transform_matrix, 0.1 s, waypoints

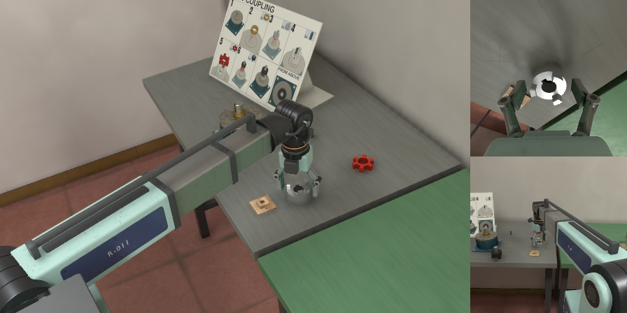R 173 -682 32, 0 0 -100, -82 -58 0, 80. Base. Camera -673 -97 975, 70 -35 -62, -53 -84 -13
matrix: 0.578 -0.816 -0.001 0.173 -0.816 -0.578 0.001 -0.682 -0.002 0.001 -1.000 0.032; gripper: 0.080
base: 0.000 0.000 0.000

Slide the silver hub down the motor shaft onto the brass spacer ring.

matrix: 0.579 -0.816 -0.001 0.173 -0.816 -0.579 0.000 -0.682 -0.001 0.001 -1.000 0.025
base: 0.000 0.000 0.001
